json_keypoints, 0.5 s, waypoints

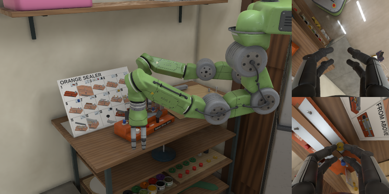R 575 -59 93, 0 0 -100, 50 -87 0, 15, tips 18 -15 146, 18 15 146, -18 15 146, -18 -15 146. L 423 360 144, 0 0 -100, -43 90 0, 35, tips 18 25 147, 18 -25 147, -18 -25 147, -18 25 147. Base. Camera 31 1192 716, 37 -85 -38, -92 -39 -1
{"right": {"points": [574.8, -58.6, 212.6, 565.9, -43.7, 92.6, 583.2, -73.9, 92.6], "thumb": [18.2, -15.3, 146.3], "index": [18.4, 15.5, 146.5], "middle": [-18.4, 15.3, 146.4], "ring": [-18.4, -15.4, 146.4]}, "left": {"points": [422.9, 360.0, 263.9, 411.1, 385.0, 144.0, 434.5, 335.6, 143.8], "thumb": [18.4, 25.4, 146.6], "index": [18.4, -25.2, 146.8], "middle": [-18.4, -25.2, 146.8], "ring": [-18.4, 25.3, 146.8]}, "base": [0.0, 0.0, 0.000]}

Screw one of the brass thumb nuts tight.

{"right": {"points": [576.2, -60.6, 209.3, 564.6, -47.6, 89.4, 587.2, -73.8, 89.3], "thumb": [18.2, -14.9, 146.3], "index": [18.4, 15.8, 147.0], "middle": [-18.4, 14.6, 146.3], "ring": [-18.4, -14.9, 146.1]}, "left": {"points": [423.1, 359.9, 263.7, 411.2, 385.1, 143.8, 434.8, 335.4, 143.7], "thumb": [18.4, 26.0, 146.7], "index": [18.4, -25.6, 146.9], "middle": [-18.4, -25.6, 146.9], "ring": [-18.4, 25.6, 146.9]}, "base": [-0.1, -0.2, 0.000]}
